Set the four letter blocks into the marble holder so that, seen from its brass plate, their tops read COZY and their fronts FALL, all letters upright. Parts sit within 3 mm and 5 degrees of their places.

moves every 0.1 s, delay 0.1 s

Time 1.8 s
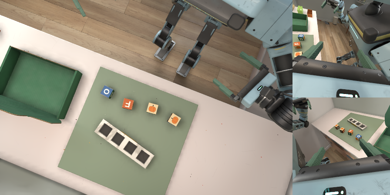C584 R463681346544547423413502451110e429716433 L565675293435532569572494570110e644719273

hold
B505500494
B518501480
B533502463
B543502453
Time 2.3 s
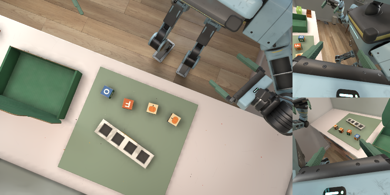C584 R460680346540547421411501455110e429716434 L560674290438532572574494567110e639719269

B542502454
B531501466
B513500484
hold
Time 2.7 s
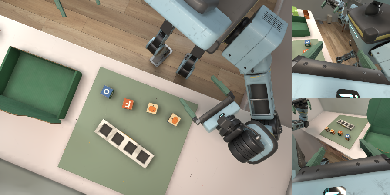C584 R446681343531547418406502466110e427716436 L539675276447532579582493557110e615719246

hold
hold
hold
hold
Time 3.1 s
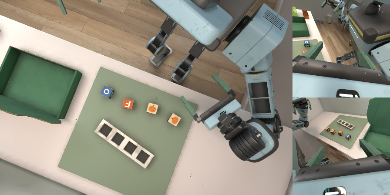C584 R448681345531547417406502465110e427716437 L541675277447532579581494558110e615719246

hold
hold
hold
hold
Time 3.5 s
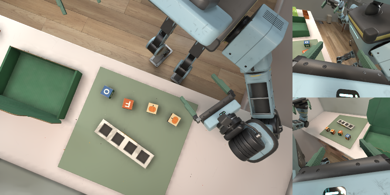C584 R447681345531547417406502465110e427716437 L540675277447532579581494558110e615719245

R497505494499498502460
R494510486498496504460
R493516474497494508460
R494519465496491511500
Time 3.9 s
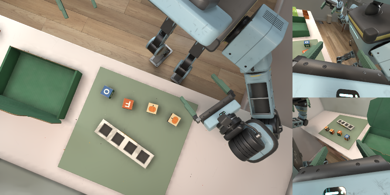C584 R446684341533547418408497462084e427717436 L540675277447532579581494558110e615719245

R498519462496490513500e488491484
R502517462497489513500e485493476
R508514462497489513500e485498465
R513512461497488514500
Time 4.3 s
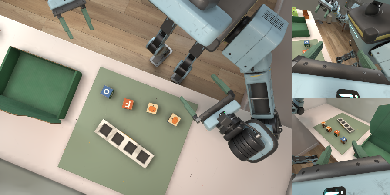C584 R446691325537549421417479448066e422713429 L540675277447532579581494558110e615719245

R520511458498486517500
R527511455498483520500
R533510454497481523500
R538510454497480525500
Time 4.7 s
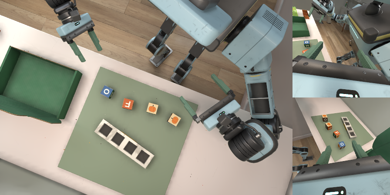C584 R455696306540556428439458433066e417715406 L540675277447532579581493558110e615719245

R542510457497480527500
R545511461497479528500
R547513465496477531500
R547515468496476533500
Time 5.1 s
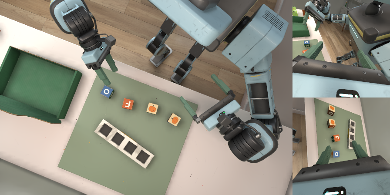C584 R473701289536569437484438423066e418712377 L540675277447532579581493558110e615719245

R546518471495476535500
R545521475495476536500
R541525479495476538500
R537528481494476540500
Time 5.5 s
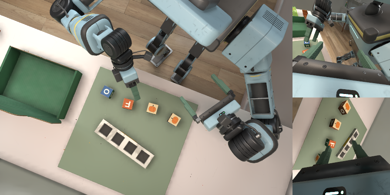C584 R492710277519579442544441433066e426703352 L540675277447532579581493558110e615719245

R531532484494476540500
R526534487494478539500
R519532489495481534500
R513527492496485529500
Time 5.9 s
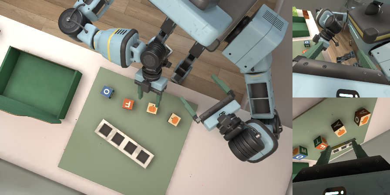C584 R505724270492577437589476460066e437694336 L540675277447532579581493558110e615719245

R507519495497490520500
R504512497498494512500
R502506499499497505500
hold
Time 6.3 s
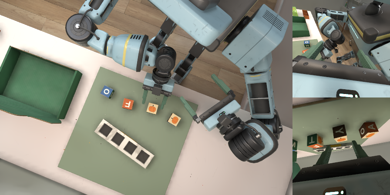C584 R508731268481571432596500474066e444691330 L540675277447532579581494558110e615719245

R500500500500500500500
hold
R500501499
R500507497
R499515494500500499500
R498521492
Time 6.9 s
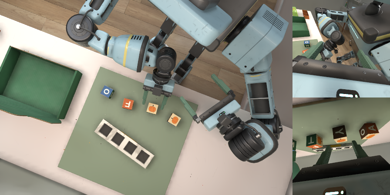C584 R508733267481571432597500474066e445691330 L540675277447532579581494558110e615719245

R498523491501500499492e502515501
R498521492
R498517493500500500487
R499511495
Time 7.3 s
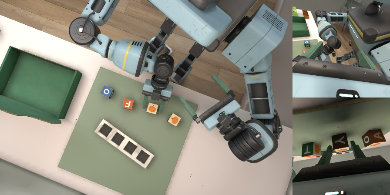C584 R507742264482572433596499474058e445697330 L540675277447532579581493558110e615719245

R500506498500500500486
hold
R500500500
hold
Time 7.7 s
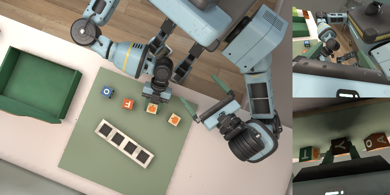C584 R507745263482571432596500474041e446698330 L540675277447532579581494558110e615719245

R500499500
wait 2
R500495500
R500490500499501498490
R500483499497504487500
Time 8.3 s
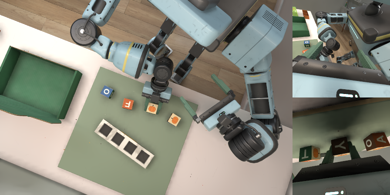C584 R507744263482572432596499474041e446698330 L540675277447532579581493558110e615719245

R501478499496508475500
R502480499497512463500
R503485499500514456500
R503489499505515455500
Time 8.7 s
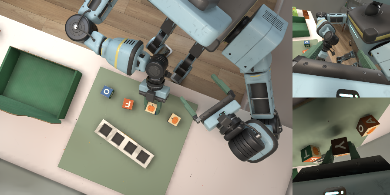C584 R508735262503572431583460461041e438706339 L540675277447532579581494558110e615719245

R503490500510515456500
R503492501515515457500
R502494501520515458500
R502497502525515462500
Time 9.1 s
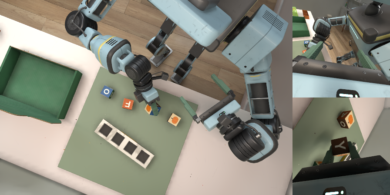C584 R509731262531572438540430440041e436715345 L540675277447532579581494558110e615719245

R502499503529514465500
R502501503534514469500
R502504504536514474500
R502506504533512481500
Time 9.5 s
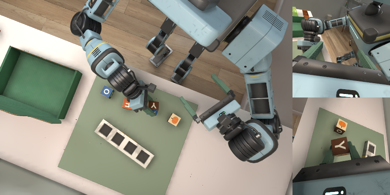C584 R509730263558570459490456411041e439721346 L540675277447532579581494558110e615719245

R501507503527509487500
R500506502517505493500
R500504501508502498500
R500502501
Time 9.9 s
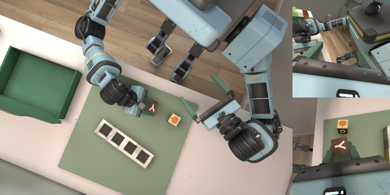C584 R510733264569569478472498404041e443721343 L540675277447532579581494558110e615719245

R500501500500500500500
hold
hold
R500507500
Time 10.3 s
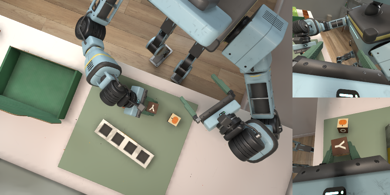C584 R510734264569570480472500404041e443721343 L540675277447532579581494558110e615719245

R500514501500500501500
R500518501
R501519500
R500517500
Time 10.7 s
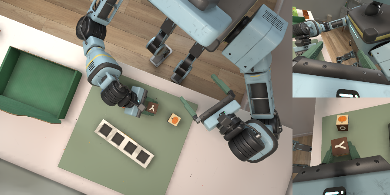C584 R510739265568570480472500404041e444724344 L540675277447532579581494558110e615719245

R500513500
R500508500
R500505500501500500500
hold
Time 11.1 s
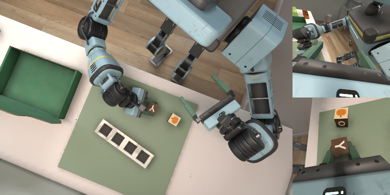C584 R510744265568570480472500404041e445726345 L540675277447532579581494558110e615719245

R500502500500500500500
hold
R500501500
R500501500500500499525
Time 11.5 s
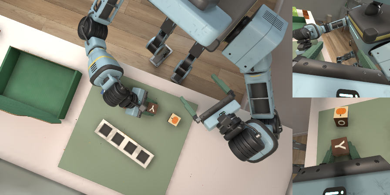C584 R510745265567571480471500404041e445725345 L540675277447532579581494558110e615719245

hold
hold
hold
hold
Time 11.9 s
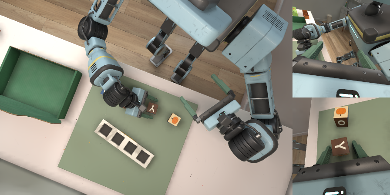C584 R510745265568571480472500404066e445725345 L540675277447532579581494558110e615719245

hold
R498497500e502502501
R496492501500500500500
R493483502
R489476503
R486471504
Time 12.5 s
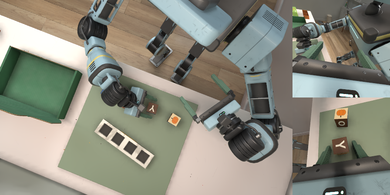C584 R508741265567571480471500404066e444724345 L540675277447532579581493558110e615719245

R486468505
R486464505500503500500
R487462506500508500500
R490461507500518500500
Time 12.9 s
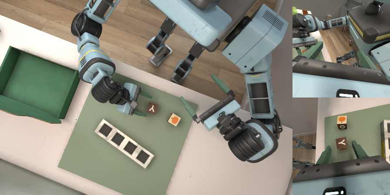C584 R502728267567571479470500405066e439718345 L540675277447532579581493558110e615719245

R495461508500528499500
R501468508500533499500
R506478508500535500500e495494502
R511489507501535500500
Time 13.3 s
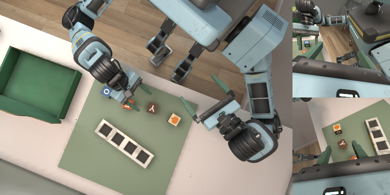C584 R500712270555571456438500422066e432713349 L540675277447532579581494558110e615719245

R514497506500535499500
R515506504500537499500
R515515502500539499500
R513525498500539500500e528498473
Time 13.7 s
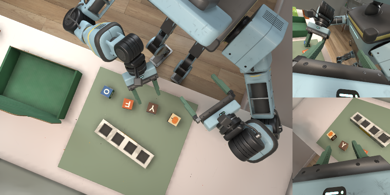C584 R505710273526571435407500463066e436712344 L540675277447532579581493558110e615719245

R510533495500538500500e523485473
R505535492499532500500e517480478
R500533491499524500500e514485484
R498526492500514500500e508491491
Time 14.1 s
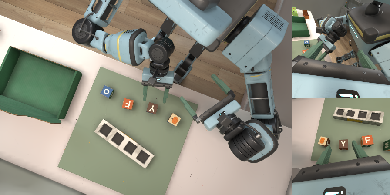C584 R509723271489571430401500516066e446708334 L540675277447532579581493558110e615719245

R499517494e502495496
Re499497499
R500502500
hold
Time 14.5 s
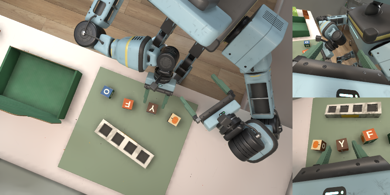C584 R509731269480571432404500528066e448705331 L540675277447532579581494558110e615719245

hold
R499507497e498495500
R498514494e497490499
R497520492500501500500e497489499
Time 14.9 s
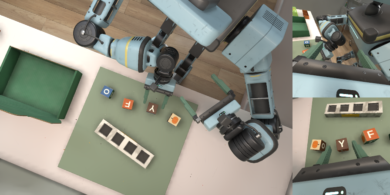C584 R509733268481571432404500528066e447704331 L540675277447532579581494558110e615719245

R497522491500501500492e498491499
R497520492e499497500
R498516494500500500485
R498511496
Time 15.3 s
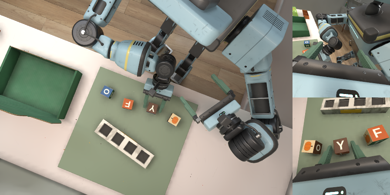C584 R507742265480571432404500529052e447701331 L540675277447532579581493558110e615719245

R500505498500500499486
hold
R500500500
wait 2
R500495500
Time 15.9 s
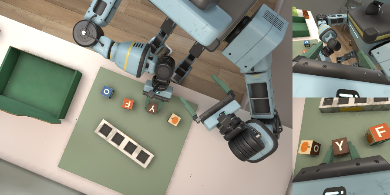C584 R507744264480571432404501529041e447703331 L540675277447532579581494558110e615719245

R498490499500500500490
R487480494500502500500
R473472488500505500500
R460470481500507500500
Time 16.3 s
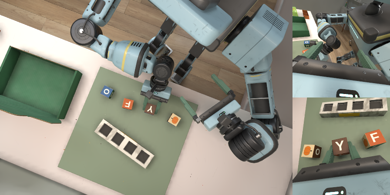C584 R502736261478571433405501532041e444698332 L540675277447532579581494558110e615719245

R452474478500509500500
R449478476500509500500e484482509
R447482476500509500500
R447486476500508500500
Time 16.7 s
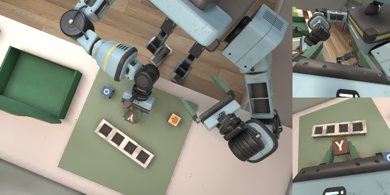C584 R483727252471571436410501543041e439693335 L540675277447532579581494558110e615719245

R448492477500508500500
R454498480499509501500
R464503484499508501500
R478506489500505501500
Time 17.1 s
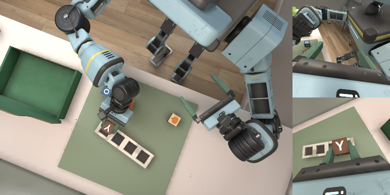C584 R462725243463571441416501554041e436690337 L540675277447532579581494558110e615719245

R488507494500503500500
hold
R499502500
R500500500
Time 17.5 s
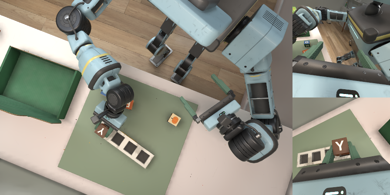C584 R457727241460571442418501557041e436691337 L540675277447532579581494558110e615719245

hold
R500501500
R501506500
R501512500
R500517499500499501500
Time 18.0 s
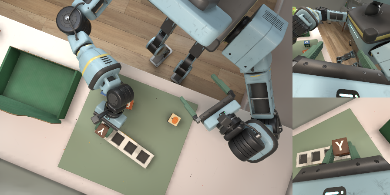C584 R457730241460571442418501557041e436693337 L540675277447532579581494558110e615719245

R500519499
R500518500
R500516500
R500512500
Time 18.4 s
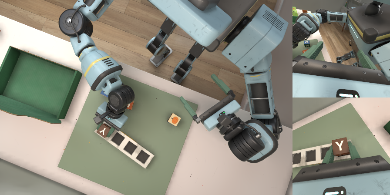C584 R457737240460571442417500556041e437697337 L540675277447532579581493558110e615719245

R500508500
R500505500
R500504500
hold
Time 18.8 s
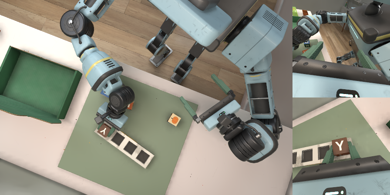C584 R457740240460571442417500556041e437698337 L540675277447532579581494558110e615719245

hold
hold
R500502500500500500510
R500502500500500500509
R500501500
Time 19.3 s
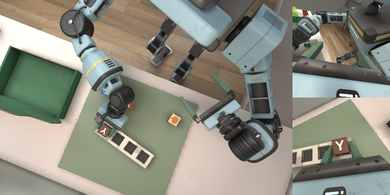C584 R458740240460571442417500556050e437699337 L540675277447532579581493558110e615719245

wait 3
R501496502
R503491504e497492501
R506481508
R510474514500499500500
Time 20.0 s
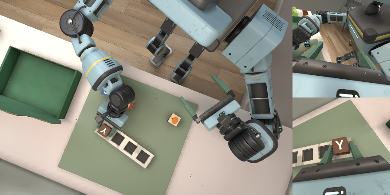C584 R458737242460571441417500556050e436696338 L540675277447532579581494558110e615719245

R520474527500494500500
R530479540500488500516
R535488548500485500500
R537497549501484500500e484500519
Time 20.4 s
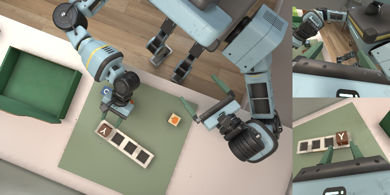C584 R466728252466570438413500549060e431693342 L540675277447532579581493558110e615719245

R533507541501484500500e488502516
R527513531501486500500e491506513
R518515519501490499500e495508509
R510512509500494499500
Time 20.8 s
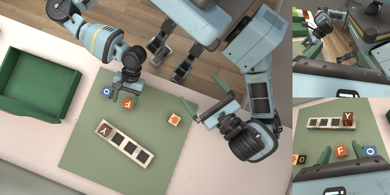C584 R480729270480571432404500528066e426694349 L540675277447532579581494558110e615719245

R504507503500497500500
R501503501
hold
hold
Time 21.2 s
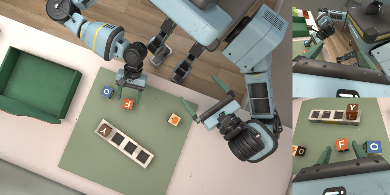C584 R483733273485571431403501522066e425696351 L540675277447532579581494558110e615719245

R499507497
R498515494
R498521492
R497522491500500500492
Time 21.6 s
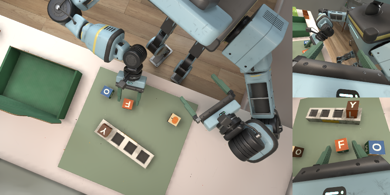C584 R482737271485571431403501523066e426698351 L540675277447532579581494558110e615719245

R497520492
R498516494500500500490
R499511496
R500506498500500500486
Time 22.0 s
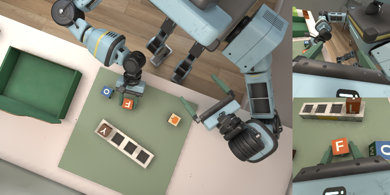C584 R481745268485571431403501523051e427704351 L540675277447532579581494558110e615719245

R500501499
R500499500
hold
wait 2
R500496500e499494498 L496503494501499498460
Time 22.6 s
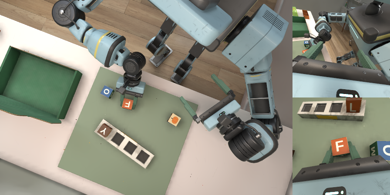C584 R481745268485571431403501523041e427704351 L540675277447532579581494558110e615719245

R501490499500499500490 L491507486503496494460
R507480492500491500500 L485512477509490483464
R514473483500482500500 L481516472515483472500
R522474473501473500500 L480519470518478466500
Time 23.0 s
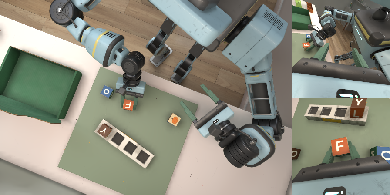C584 R483739265491571430401501514041e427700350 L536678270445534576572474564067e616717245

R529478466501466500500e504477489 L481521471520476465500
R531485464500464500500e509478484 L482522471521475466500
R528491467499466499500 L482522470521474467500
R524499473499470499500 L481523470522473468500
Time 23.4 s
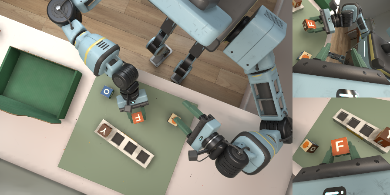C584 R495731251524572434406500466041e428690345 L527687258439543567522428566066e620709243

R519503479499474500500 L481523471523472469500
R514506485499479500500 L481524470523472470500
R510507490500484500500 L481524470523471471500
R506508495500490500500 L480524470524470472500
